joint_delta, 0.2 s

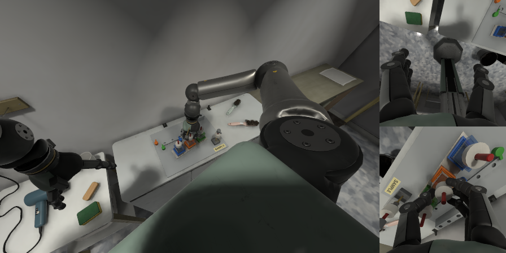R joints 72 61 -98 106 -68 -14 94, 446 -325 124, 1 3 -100, 78 63 3, 31, tips 0 -23 146, 23 15 145, 0 26 147, -23 15 145. L joints 122 33 -107 131 -73 21 -83, 392 124 381, 0 0 -100, 0 -100 0, 126, tips 0 76 145, 23 -74 147, 0 -74 147, -23 -74 147. Torso joints 883. Base. Head -39 53. Camera 113 -48 801, 46 -38 -80, -63 -78 0

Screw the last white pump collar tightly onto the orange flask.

R478500528505489482786485t500504498i500500500m500492498r500500500 B500500500
